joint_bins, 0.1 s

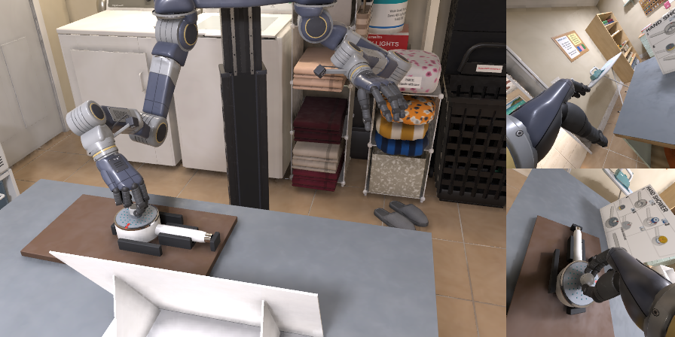R joints 37 40 -12 77 41 -97 -55, 538 -342 101, 0 0 -100, 77 64 0, 20, tips 15 28 124, 24 63 125, 6 63 125, -10 40 62, -21 40 56. L joints 79 59 -91 131 5 -67 59, 499 270 250, 56 10 -82, -81 -14 -57, 96, tips 15 12 123, 21 -106 124, 4 -106 125, -13 -107 122, -28 -104 102. Torso joints 603. Base. Camera 1489 -160 726, -86 10 -50, 13 99 -4

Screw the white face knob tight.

123 118 129 143 107 138 162 13 128 130 127 128 127 128 128 127 128 128 128 127 128 128 127 128 128 128 128 128 128 128 255 128 128 128 128 128 128 128 128 128 128 128 128 128 128 128 128 128 128 128
